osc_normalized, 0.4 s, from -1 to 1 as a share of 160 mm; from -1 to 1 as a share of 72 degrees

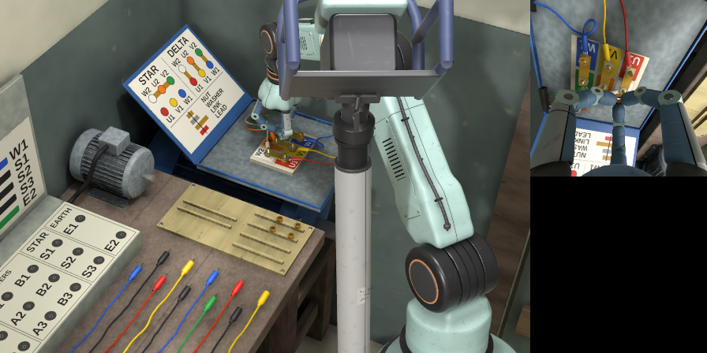R 559 68 77, 0 1 -100, -45 89 1, 7, tips 0 -12 132, 11 6 132, -10 6 132. Base. Camera -847 686 1344, 68 -28 -67, -37 -93 2

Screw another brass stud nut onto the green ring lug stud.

[0.301, -0.207, -0.108, -0.003, -0.006, 0.188, 1.00, 0.000, 0.000, 0.000, 0.000, 0.000, 0.000, 0.000, 0.000, 0.000, 0.000, 0.000, 0.000]
